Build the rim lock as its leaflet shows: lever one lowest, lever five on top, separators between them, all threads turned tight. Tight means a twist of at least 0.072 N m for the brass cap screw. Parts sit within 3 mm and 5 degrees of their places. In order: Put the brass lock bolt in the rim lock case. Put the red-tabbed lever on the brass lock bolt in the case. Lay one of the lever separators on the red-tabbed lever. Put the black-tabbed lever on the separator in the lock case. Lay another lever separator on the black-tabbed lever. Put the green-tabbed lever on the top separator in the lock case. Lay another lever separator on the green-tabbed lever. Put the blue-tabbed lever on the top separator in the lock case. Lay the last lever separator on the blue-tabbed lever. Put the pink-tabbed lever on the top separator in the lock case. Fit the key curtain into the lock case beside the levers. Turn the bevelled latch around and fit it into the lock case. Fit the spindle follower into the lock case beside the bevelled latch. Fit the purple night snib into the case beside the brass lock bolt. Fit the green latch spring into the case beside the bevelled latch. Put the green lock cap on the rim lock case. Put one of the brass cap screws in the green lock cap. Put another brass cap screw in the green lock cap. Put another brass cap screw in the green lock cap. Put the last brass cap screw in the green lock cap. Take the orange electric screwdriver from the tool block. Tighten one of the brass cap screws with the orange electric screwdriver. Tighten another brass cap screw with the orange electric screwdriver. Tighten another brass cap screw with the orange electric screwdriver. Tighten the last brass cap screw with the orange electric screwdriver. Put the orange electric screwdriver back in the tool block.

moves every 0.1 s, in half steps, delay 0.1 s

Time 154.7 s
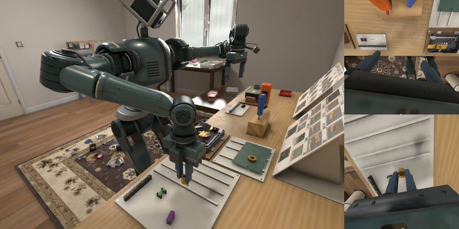C525 R506595348501600500579499439019e434515354 L575551469500600500423500437110e581523539

R535500594
R538500594
R538500594
R535500594
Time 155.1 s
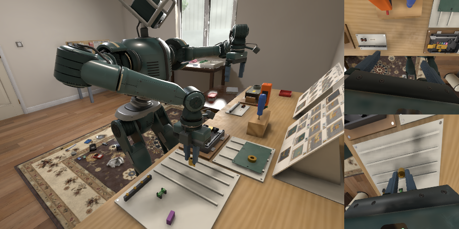C525 R513595368501600500579499439019e444513355 L575551469500600500423500437110e581523539

R535500594500498500500e568488517
R536500592
R536500592
R535502594500500500500
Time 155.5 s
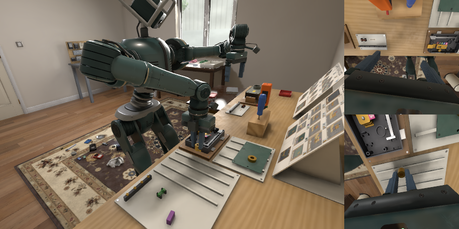C525 R521595388501600500580499440019e458511358 L575551469500600500423500437110e581523539

R533506590
R528518575
R521530555e554512529
R514530536e543490530
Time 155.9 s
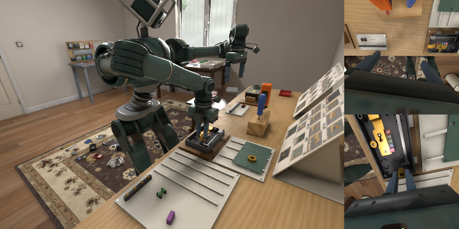C525 R528596406500600499580499440019e473512364 L575551469500600500423500437110e581523539

R509524521e536470532
R505514510e526466528
R503506503e515476519
Re506490508
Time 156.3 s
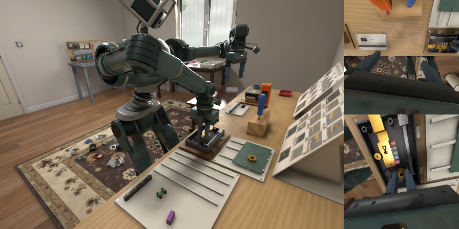C525 R530602412501600500580499440019e481508370 L575551469500600500423500437110e581523539

R500500500
hold
hold
hold
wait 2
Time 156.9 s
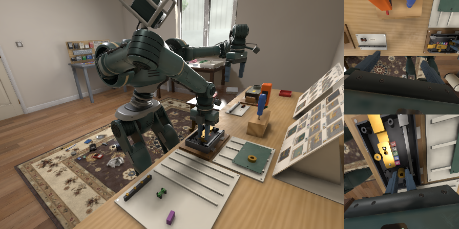C525 R530602412501600500580499440019e481506371 L575551469500600500423500437110e581523539

R500502500500498500500
R500506500500494500500
R500508500499494502500
R500510500
R500510500500498500500
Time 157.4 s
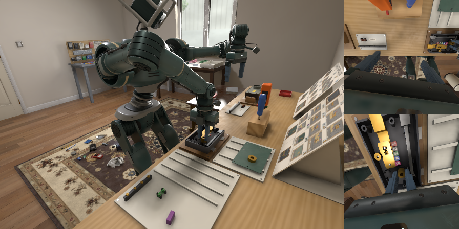C525 R530603412500600500581499442019e482507371 L575551469500600500423500437110e581523539

R500510500
R500500500500500500500
hold
hold
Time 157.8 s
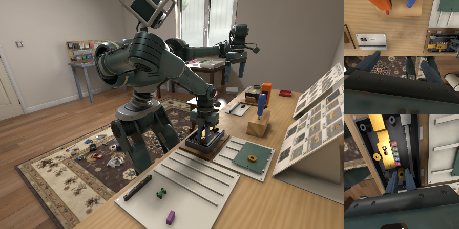C525 R530604412500600500582500443019e482508371 L575551469500600500423500437110e581523539

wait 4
R500502500
R501504498
R501506498
hold
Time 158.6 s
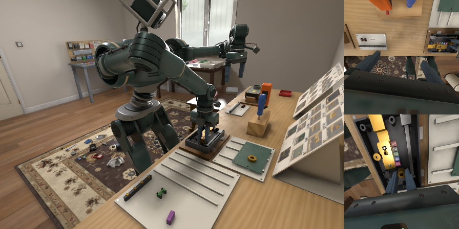C525 R530604412500600500582500443019e482508371 L575551469500600500423500437110e581523539

hold
hold
hold
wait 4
R501500498
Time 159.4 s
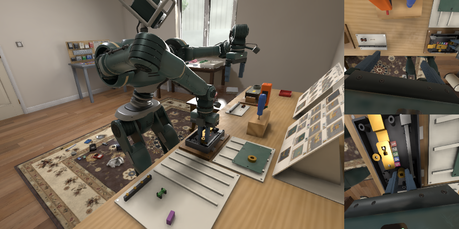C525 R530605412500600500582500443019e482508371 L575551469500600500423500437110e581523539

R501502498
R501504498
R500504500
hold
hold
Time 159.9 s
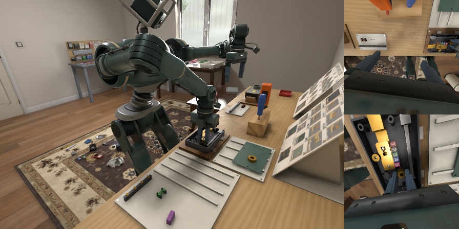C525 R530605412500600500582500443019e482509371 L575551469500600500423500437110e581523539

R500500500500500500510
R500500500500500500504
R500496500
R500488500
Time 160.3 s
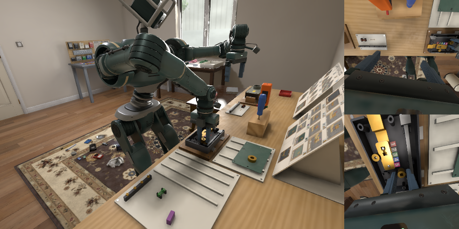C525 R530605412500600500582500442029e482508371 L575551469500600500423500437110e581523539

R500478500
R500470500
R493466481500492500500
R476470442500478500500
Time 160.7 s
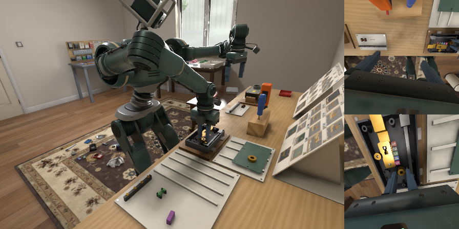C525 R530601412500600499582499443023e481506371 L575551469500600500423500437110e581523539

R463480409500460500500
R456490395502444501500
R454498394502432501515
R457500394500428500500e408526460
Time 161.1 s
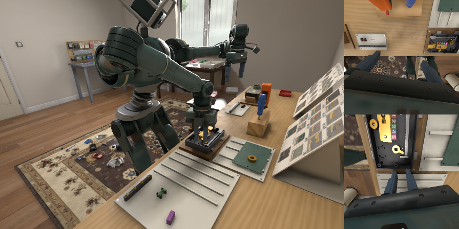C525 R524597396500600500594500466023e467505363 L575551469500600500423500437110e581523539

R457500394500428500500e410530466
R457502394500430500500e419520477
R456502395500428500500
R457500394500428500500e431524488
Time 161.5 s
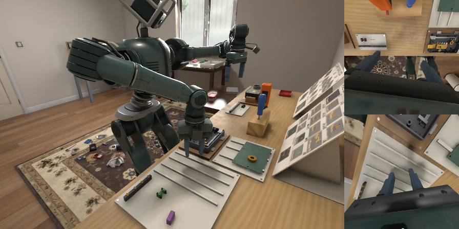C525 R514597373501600501599499517038e448510356 L575551469500600500423500437110e581523539

R457500394500428500500e434532490
R457500394498428499500
R457500394498428499500
R457502394500428500500
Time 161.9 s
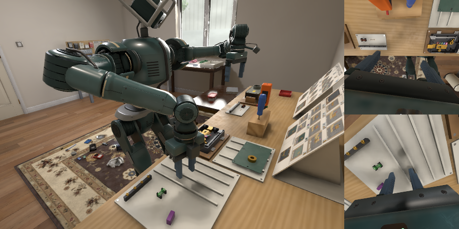C525 R505597351500600501577499563038e434515354 L575551469500600500423500437110e581523539

R459506404500438500500
R468516424498458499500
R479520445497478500500
R486520464
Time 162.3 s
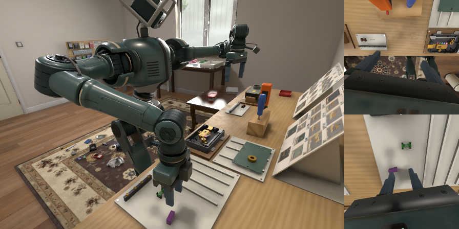C525 R496598331500600501544499590038e429518354 L575551469500600500423500437110e581523539

R493516481
R496510489
hold
hold
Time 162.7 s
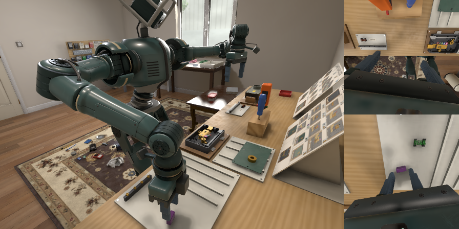C525 R494602325500600500541500591038e430520353 L575551469500600500423500437110e581523539

hold
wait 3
R500512500
R500524500500502500500
R500530500
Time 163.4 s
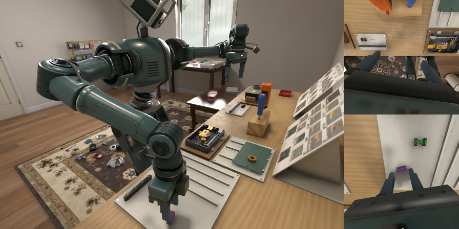C525 R494602325500600500541500591038e430520353 L575551469500600500423500437110e581523539

R500526500
R500518500
R500510500
hold
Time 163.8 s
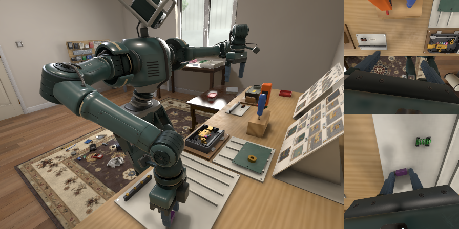C525 R494608325500600500542500591038e431522353 L575551469500600500423500437110e581523539

R500502500
R500500500500500500462
hold
hold
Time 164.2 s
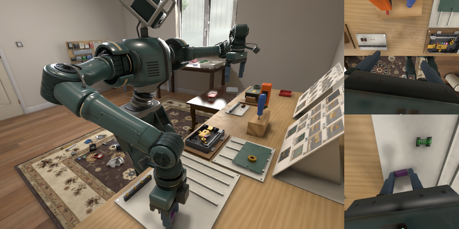C525 R494608325500600500542500591034e432523353 L575551469500600500423500437110e581523539

R500500500
hold
hold
R500490500e499488502
R500478500
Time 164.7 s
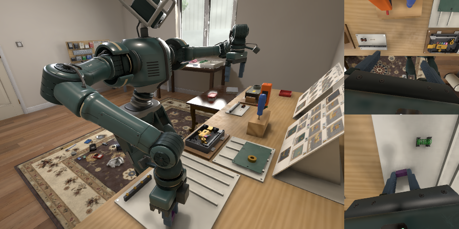C525 R494608325500600500542500591029e432523353 L575551469500600500423500437110e581523539

R500466500
R500460506
R508452533
R517452565500502500500
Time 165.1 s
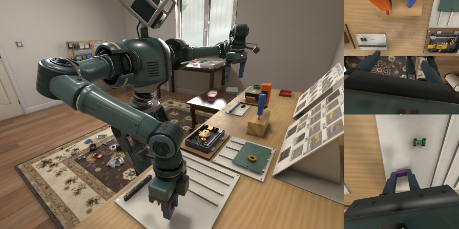C525 R495601326500600500542500591029e430520353 L575551469500600500423500437110e581523539

R523468586500504500500
R525488593502506501500
R528500599502508501500
R527502600500508500500e524488500
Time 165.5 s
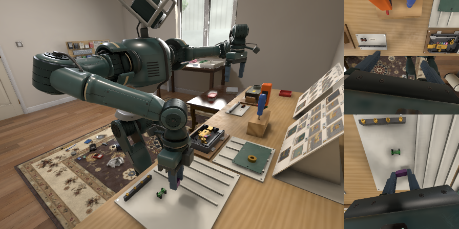C525 R500595344500600500545500589029e428516354 L575551469500600500423500437110e581523539

R527500600501508498500e531484501
R528500599501508498500e537488500
R528500599502508501500
R527500600502508501500
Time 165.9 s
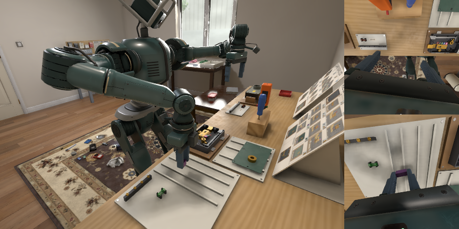C525 R506595366500600500550500586029e435514354 L575551469500600500423500437110e581523539

R527500597500506500500
R527500597500506500500
R528500599500508500500e569490512
R528500599500508500500e576490519
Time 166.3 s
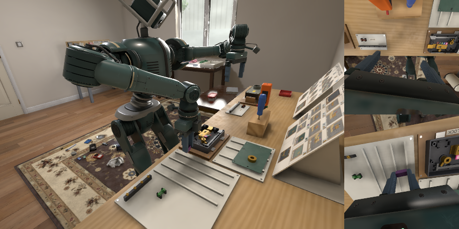C525 R511595386500600500555500584029e447513355 L575551469500600500423500437110e581523539

R527500597500508500500e578492523
R525500596500508500500
R523504583
R519512567501504498500
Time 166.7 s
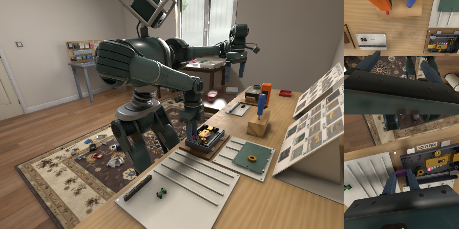C525 R517595407500600499559501581029e464511360 L575551469500600500423500437110e581523539

R513512546501502498500
R508510531
R504508517
R503506508
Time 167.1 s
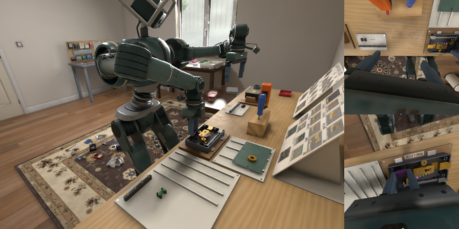C525 R519598416500600500560500580029e473513364 L575551469500600500423500437110e581523539

hold
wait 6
R500502500
R503506500501500498500
R503510500501502498500
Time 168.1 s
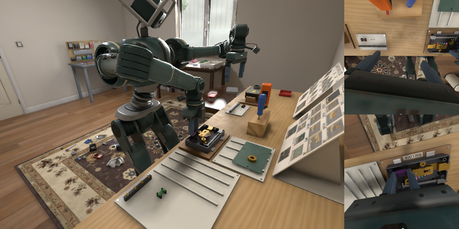C525 R520598417501600500560500580029e474514365 L575551469500600500423500437110e581523539

R503510500
R500510500
R500510500
R500512500
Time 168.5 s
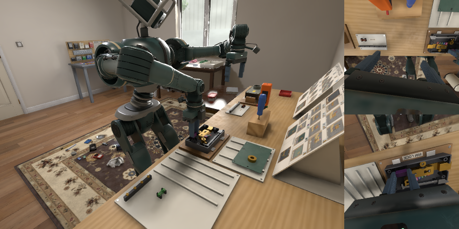C525 R520600417501600500561499579029e474515365 L575551469500600500423500437110e581523539

R500512500
R500510500
R500510500
R500510500
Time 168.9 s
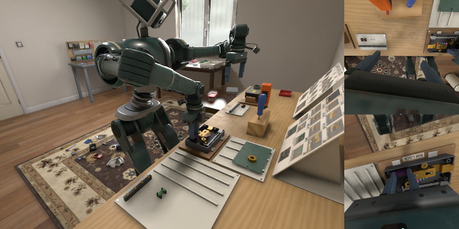C525 R520603417501600500561499579029e475516365 L575551469500600500423500437110e581523539

R500510500
R500510500
R500512500
R500510500
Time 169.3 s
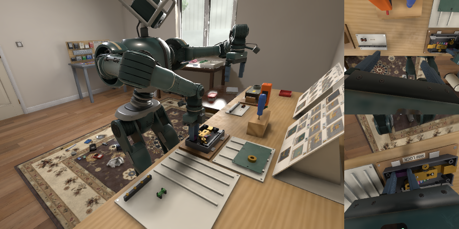C525 R520605417501600500561499579029e475518365 L575551469500600500423500437110e581523539

hold
hold
hold
hold
R500500500500500500510
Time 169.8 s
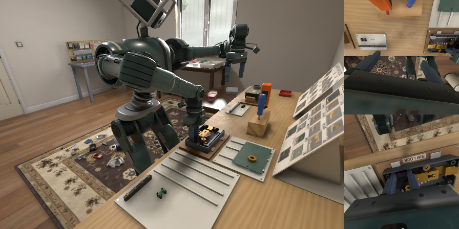C525 R520606417501600500561499579029e476519365 L575551469500600500423500437110e581523539

R500500500500500500504
R500498500
R498488499
R498478499e494480498
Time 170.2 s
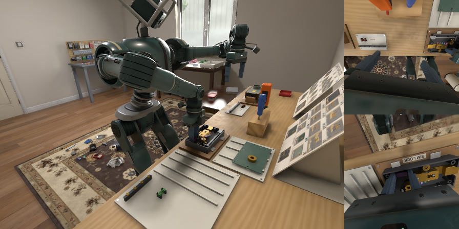C525 R520606417501600500561499579033e476519365 L575551469500600500423500437110e581523539

R500468500e496474502
R498462493500502500500
R484466460495514496500
R469474426492532491500
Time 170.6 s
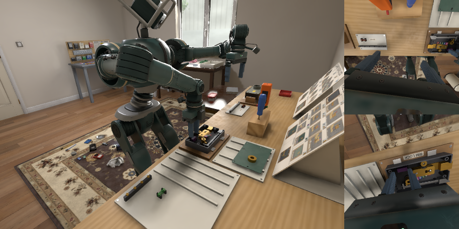C525 R520599415502600500562499579033e474514364 L575552469500600500423500437110e581523539

R459486404486552488500
R458496399482566487488
R459500398476572487500e435492480
R456500398474574490500e444494485
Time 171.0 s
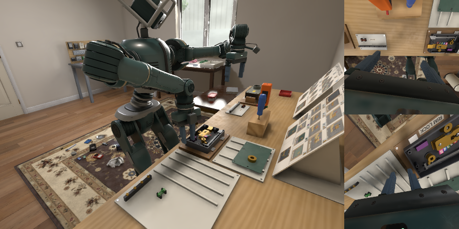C525 R511596395508599487588499548028e457511358 L575551469500600500423500437110e581523539

R455498397474574493500e453498490
R453498398474572496500e457506492
R452496397473574500500e461522490
R449498400473574506500
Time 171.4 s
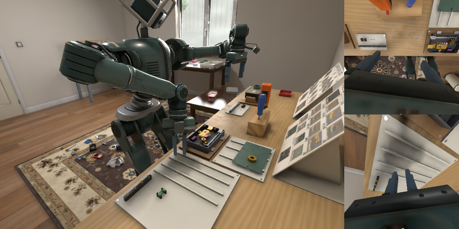C525 R502596374500594467600499497021e446511355 L575551469500600500423500437110e581523539

R446498400474574509500e477528493
R448500404475570510500e487526497
R456508419484552510500
R468516440492530506500
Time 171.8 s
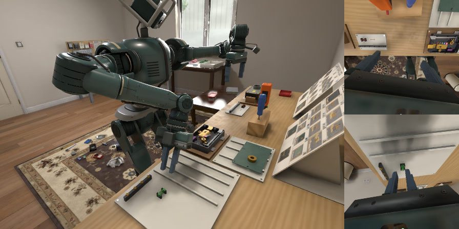C525 R491596353474587457585500448021e441517354 L575552469500600500423500437110e581523539

R479520460495512503500
R488518474
R496512486
R498506493
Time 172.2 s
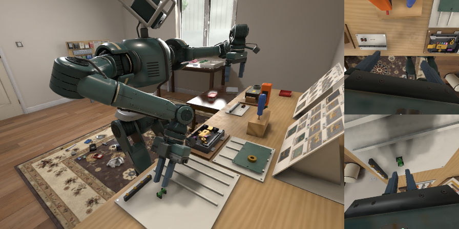C525 R486600345468585457580500440021e439519353 L575551469500600500423500437110e581523539

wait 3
R500500500
hold
hold
R500514500
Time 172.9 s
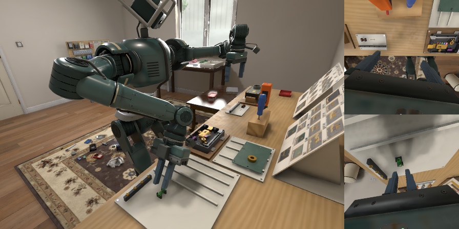C525 R486600345469585457580500441021e438519353 L575551469500600500423500437110e581523539

R502528501500498500500
R502532501
R500528500
R500520500e497522497
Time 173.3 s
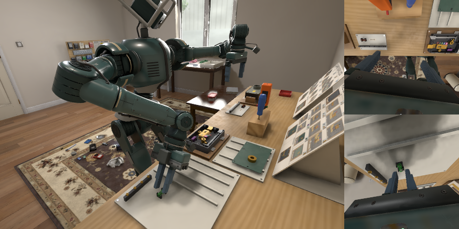C525 R486605345469585457581500441021e440521353 L575551469500600500423500437110e581523539

R500512500e492520501
hold
hold
hold
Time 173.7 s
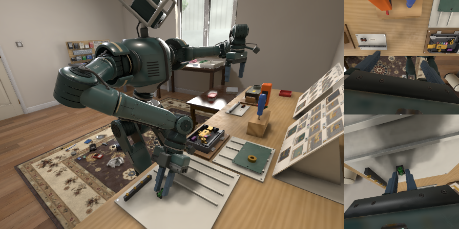C525 R486607345469585457581500441021e439525353 L575551469500600500423500437110e581523539

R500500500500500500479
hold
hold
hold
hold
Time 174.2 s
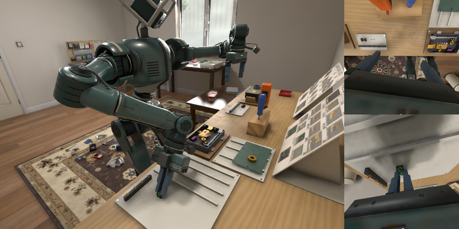C525 R486607345469585457581500441010e439525353 L575551469500600500423500437110e581523539

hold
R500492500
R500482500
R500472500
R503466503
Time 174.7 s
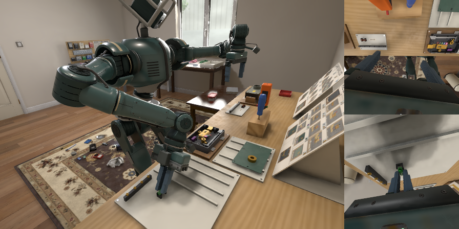C525 R486605345469585457581500441010e439524353 L575551469500600500423500437110e581523539

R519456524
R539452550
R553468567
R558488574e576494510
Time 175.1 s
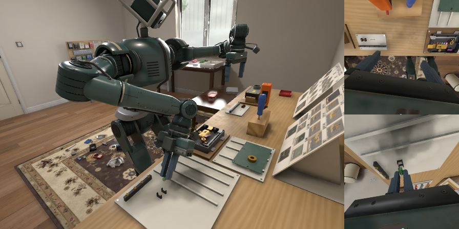C525 R492596352469585457581500441010e441521353 L575551469500600500423500437110e581523539

R559500575e582500516
R562500575501502498500e581504520
R561500577e581510526
R561500577e582508531
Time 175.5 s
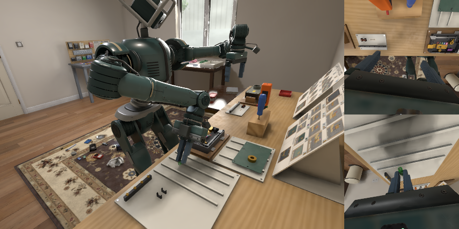C525 R505595368469585457581500441010e458521357 L575551469500600500423500437110e581523539

R559502575
R562500575
R560500574500502500500
R559502575
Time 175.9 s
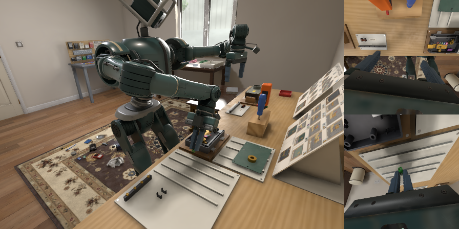C525 R517596384469585458580500440010e475523364 L575551469500600500423500437110e581523539

R551506566
R543512554
R529514536
R520510526
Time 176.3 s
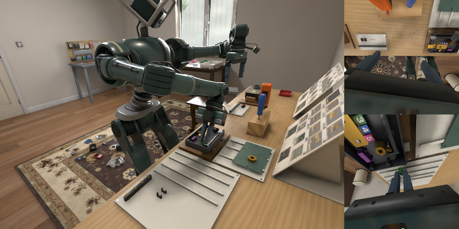C525 R528597397468585458580500440010e488527374 L575551469500600500423500437110e581523539

R509508514
R505504507501500498500
hold
hold
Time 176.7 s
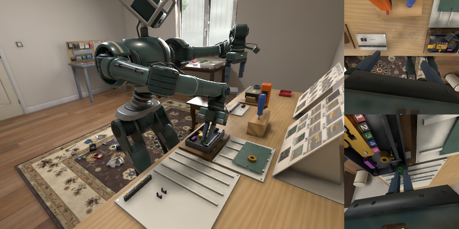C525 R530599399469585458580500440010e491528377 L575551469500600500423500437110e581523539

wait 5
R500502500
R500506500499500502500
R500510500
R500512500
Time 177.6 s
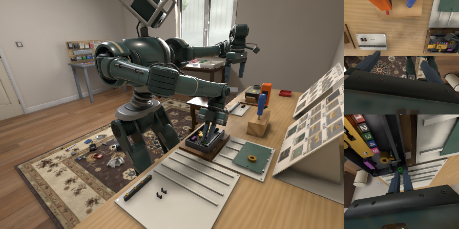C525 R530599399468585458580500440010e491529377 L575551469500600500423500437110e581523539

R500512500
R498510499
R498510499
R498510499
